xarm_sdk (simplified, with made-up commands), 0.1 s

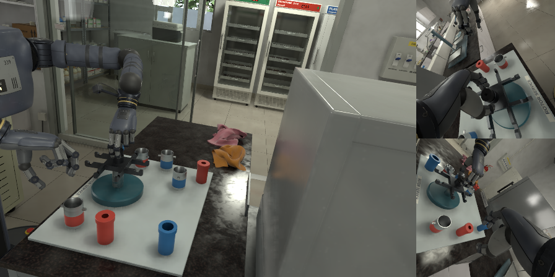R 525 -270 227, 34 6 -94, 53 81 24, 47, tips 15 16 124, 23 77 125, 6 77 125, -10 40 66, -21 40 59. L 526 -1 172, 0 1 -100, -27 96 0, 43, tips 15 -17 124, 24 -75 126, 6 -75 126, -10 -40 62, -22 -39 58. Camera 935 -724 599, -16 90 -40, 97 23 13
right.set_servo_cartesian([525.2, -269.9, 227.3, 165.7, 14.0, 143.4])
right.set_gripper_position(413)
right.move_thumb(14.8, 15.7, 124.0)
right.move_index(23.2, 77.3, 125.4)
right.move_middle(6.0, 77.3, 125.2)
right.move_ring(-9.7, 40.3, 65.7)
right.move_little(-21.2, 39.6, 59.1)
left.set_servo_cartesian([526.5, -1.1, 172.1, 179.8, 0.2, -164.3])
left.set_gripper_position(378)
left.move_thumb(15.3, -17.4, 123.8)
left.move_index(23.8, -75.1, 125.6)
left.move_middle(5.8, -75.2, 125.5)
left.move_ring(-9.8, -40.4, 62.3)
left.move_little(-21.6, -39.5, 57.7)

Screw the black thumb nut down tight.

right.set_servo_cartesian([525.3, -269.8, 227.4, 165.7, 14.1, 143.4])
right.move_thumb(14.4, 15.3, 124.0)
right.move_index(23.1, 77.2, 125.4)
right.move_middle(5.4, 77.3, 125.1)
right.move_ring(-9.8, 40.3, 65.4)
right.move_little(-21.8, 39.7, 59.1)
left.set_servo_cartesian([526.2, -2.4, 172.5, 179.7, 0.2, -146.1])
left.set_gripper_position(372)
left.move_thumb(15.2, -18.1, 124.8)
left.move_index(23.8, -75.8, 125.6)
left.move_middle(6.1, -74.8, 125.9)
left.move_ring(-9.8, -40.4, 64.3)
left.move_little(-21.5, -38.7, 59.0)
